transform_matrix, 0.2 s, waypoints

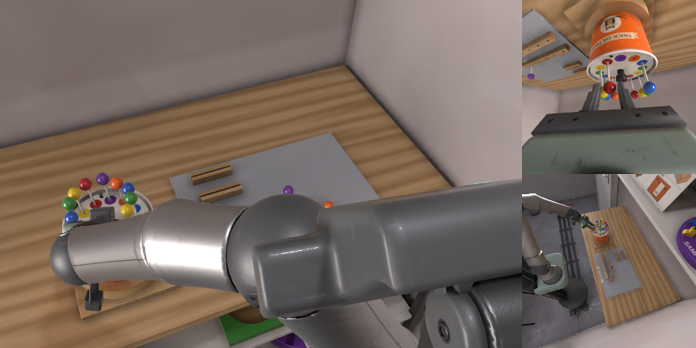R 472 285 208, 69 -24 -69, 32 95 0, 31. Camera -118 286 944, 61 -28 -74, -39 -92 3
matrix: -0.650 0.322 0.688 0.472 0.219 0.947 -0.235 0.285 -0.727 -0.002 -0.686 0.208; gripper: 0.031

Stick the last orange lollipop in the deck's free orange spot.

matrix: -0.653 0.322 0.686 0.459 0.220 0.947 -0.234 0.280 -0.725 -0.002 -0.689 0.228
